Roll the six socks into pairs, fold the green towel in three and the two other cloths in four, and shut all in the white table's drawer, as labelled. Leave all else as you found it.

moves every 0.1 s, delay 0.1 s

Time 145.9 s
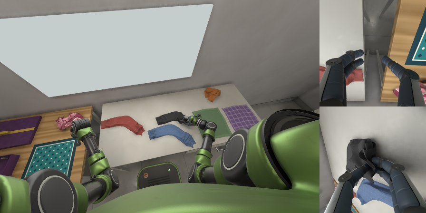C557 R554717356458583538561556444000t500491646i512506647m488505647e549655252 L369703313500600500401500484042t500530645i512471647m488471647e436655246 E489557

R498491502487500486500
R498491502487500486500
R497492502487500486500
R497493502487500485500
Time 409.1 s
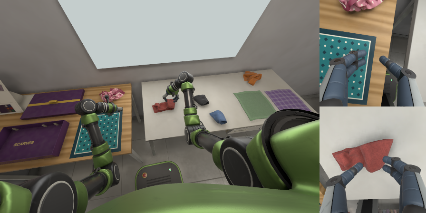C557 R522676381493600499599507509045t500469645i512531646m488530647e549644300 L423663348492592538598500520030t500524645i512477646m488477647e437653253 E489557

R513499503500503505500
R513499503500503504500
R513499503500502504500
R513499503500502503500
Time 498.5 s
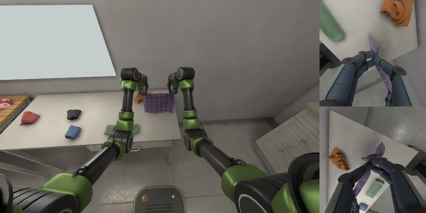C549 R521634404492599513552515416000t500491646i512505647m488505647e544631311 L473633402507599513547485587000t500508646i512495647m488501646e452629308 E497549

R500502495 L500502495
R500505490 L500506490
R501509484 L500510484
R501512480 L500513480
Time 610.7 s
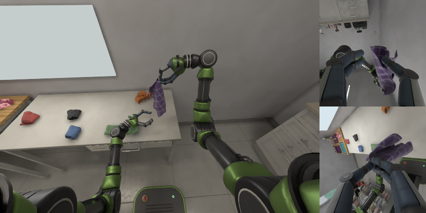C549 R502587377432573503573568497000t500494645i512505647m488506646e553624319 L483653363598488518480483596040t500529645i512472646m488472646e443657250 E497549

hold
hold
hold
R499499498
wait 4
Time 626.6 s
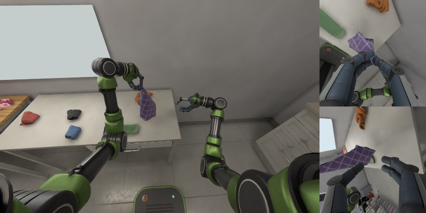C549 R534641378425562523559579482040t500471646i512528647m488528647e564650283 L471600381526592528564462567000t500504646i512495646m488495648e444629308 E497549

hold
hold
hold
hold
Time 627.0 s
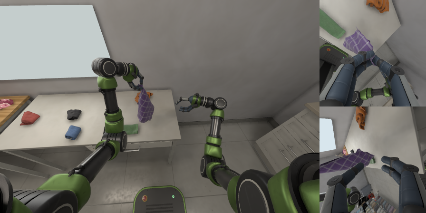C549 R534641378425562523559579482040t500471646i512528647m488528647e564650283 L471600381526592528564462567000t500504646i512495646m488495648e444629308 E497549

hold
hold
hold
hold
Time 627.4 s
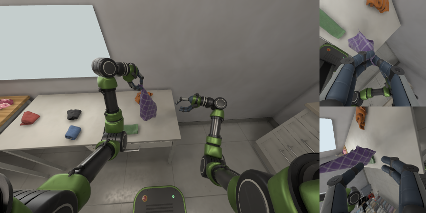C549 R534641378425562523559579482040t500471646i512528647m488528647e564650283 L471600381526592528564462567000t500504646i512495646m488495648e444629308 E497549

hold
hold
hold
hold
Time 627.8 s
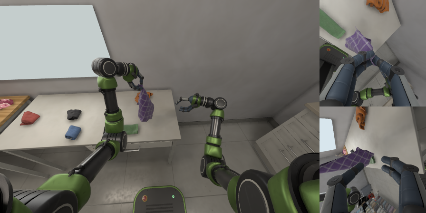C549 R534641378425562523559579482040t500471646i512528647m488528647e564650283 L471600381526592528564462567000t500504646i512495646m488495648e444629308 E497549

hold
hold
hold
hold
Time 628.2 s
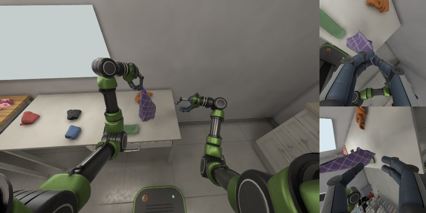C549 R534641378425562523559579482040t500471646i512528647m488528647e564650283 L471600381526592528564462567000t500504646i512495646m488495648e444629308 E497549

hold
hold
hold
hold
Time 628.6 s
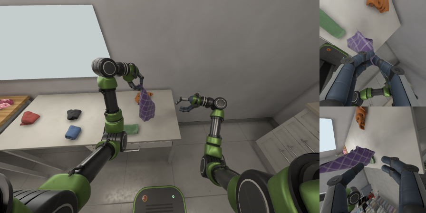C549 R534641378425562523559579482040t500471646i512528647m488528647e564650283 L471600381526592528564462567000t500504646i512495646m488495648e444629308 E497549

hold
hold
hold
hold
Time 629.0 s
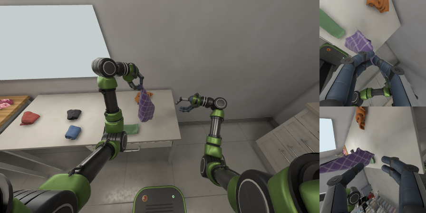C549 R534641378425562523559579482040t500471646i512528647m488528647e564650283 L471600381526592528564462567000t500504646i512495646m488495648e444629308 E497549

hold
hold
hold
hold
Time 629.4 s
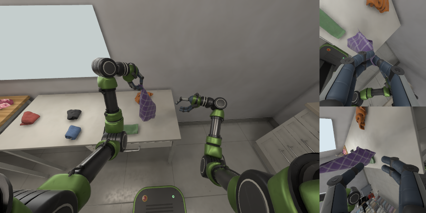C549 R534641378425562523559579482040t500471646i512528647m488528647e564650283 L471600381526592528564462567000t500504646i512495646m488495648e444629308 E497549

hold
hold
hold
L500500499501503500500
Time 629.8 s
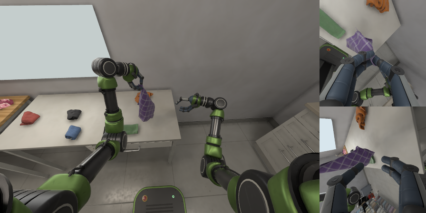C549 R534641378425562523559579482040t500471646i512528647m488528647e564650283 L471600381526592528564462567000t500504646i512495646m488495648e444629308 E497549

L501501499501506501500
L501503500501511501500
L501503500501513502500
L501503500501515501500
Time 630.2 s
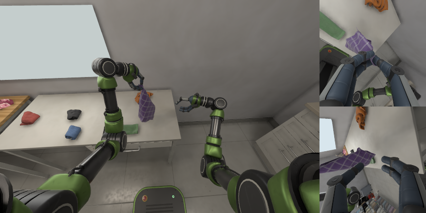C549 R534641378425562523559579482040t500471646i512528647m488528647e564650283 L471601381527592527568462563000t500504646i512495646m488495648e444629309 E497549

L501503500502515501500
L500503500502516501500
L500502499503516500500
L501501499503516500500
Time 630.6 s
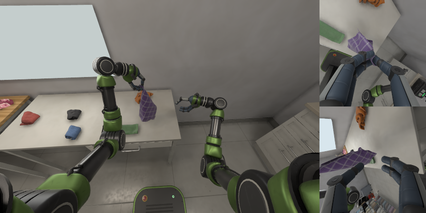C549 R534641378425562523559579482040t500471646i512528647m488528647e564650283 L472602381530592524578462550000t500504646i512495646m488495648e442628310 E497549

L501501499503516499500
L501500499503515499500
L500500499504515498500
L501499499504515498500
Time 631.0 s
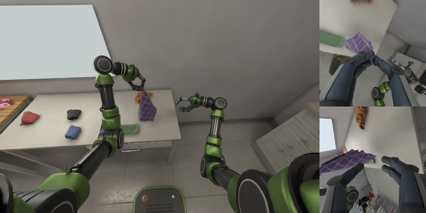C549 R534641378425562523559579482040t500471646i512528647m488528647e565650283 L472603381535591521585460533000t500504646i512496646m488495648e440627311 E497549

L501498499505515497500
L501498499505515497500
L500497499505515496500
L500497499505514496500
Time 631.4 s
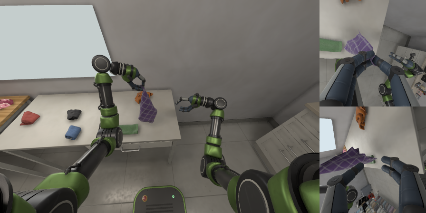C549 R534641378425562523559579482040t500471646i512528647m488528647e565650283 L473602381541589519589456516000t500504646i512496646m488495648e439626311 E497549

L500496498506514495500
L500496498506514495500
L500495498506513495500
L499496498505511495500
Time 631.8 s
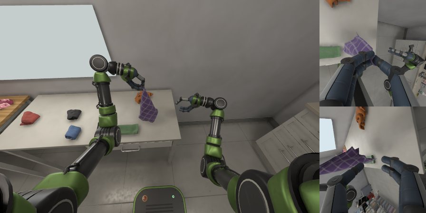C549 R534641378425562523559579482040t500471646i512528647m488528647e565650283 L473602381548586518587451499000t500504646i512496646m488495648e437625312 E497549

L499496498504508496500
hold
L500498499
hold
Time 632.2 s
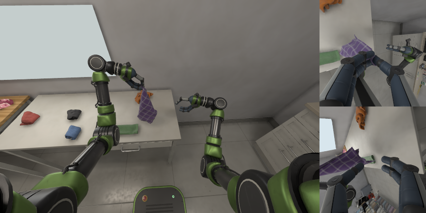C549 R534641378425562523559579482040t500471646i512528647m488528647e565650283 L473600381554583516584448487000t500504646i512496646m488495648e435624313 E497549

hold
hold
hold
hold
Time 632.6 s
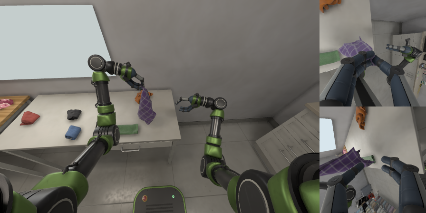C549 R534641378425562523559579482040t500471646i512528647m488528647e565650283 L473600381554583516584448487000t500504646i512496646m488495648e435624313 E497549

hold
hold
hold
hold
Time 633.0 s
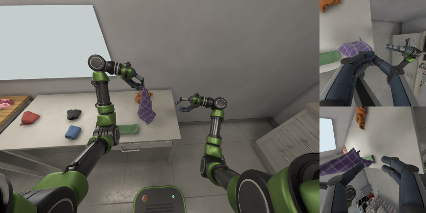C549 R534641378425562523559579482040t500471646i512528647m488528647e565650283 L473600381554583516584448487000t500504646i512496646m488495648e435624313 E497549

hold
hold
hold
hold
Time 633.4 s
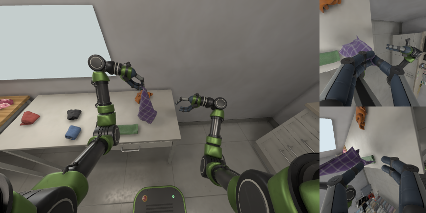C549 R534641378425562523559579482040t500471646i512528647m488528647e565650283 L473600381554583516584448487000t500504646i512496646m488495648e435624313 E497549

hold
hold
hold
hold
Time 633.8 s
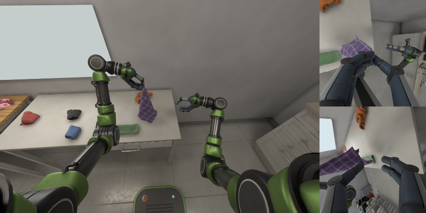C549 R534641378425562523559579482040t500471646i512528647m488528647e565650283 L473600381554583516584448487000t500504646i512496646m488495648e435624313 E497549

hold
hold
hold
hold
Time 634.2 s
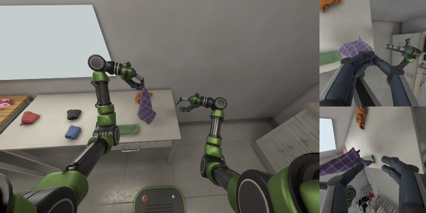C549 R534641378425562523559579482040t500471646i512528647m488528647e565650283 L473600381554583516584448487000t500504646i512496646m488495648e435624313 E497549

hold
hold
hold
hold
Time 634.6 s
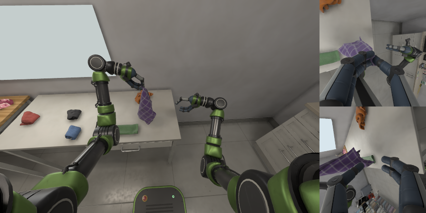C549 R534641378425562523559579482040t500471646i512528647m488528647e565650283 L473600381554583516584448487000t500504646i512496646m488495648e435624313 E497549

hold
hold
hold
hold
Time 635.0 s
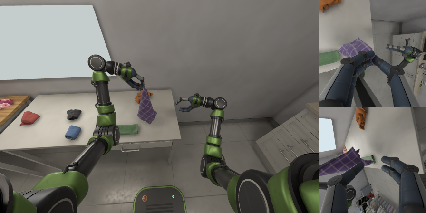C549 R534641378425562523559579482040t500471646i512528647m488528647e565650283 L473600381554583516584448487000t500504646i512496646m488495648e435624313 E497549

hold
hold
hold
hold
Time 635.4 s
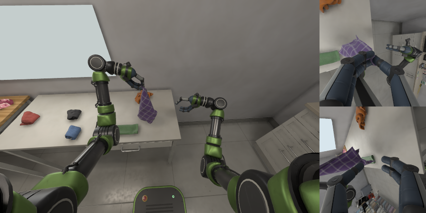C549 R534641378425562523559579482040t500471646i512528647m488528647e565650283 L473600381554583516584448487000t500504646i512496646m488495648e435624313 E497549

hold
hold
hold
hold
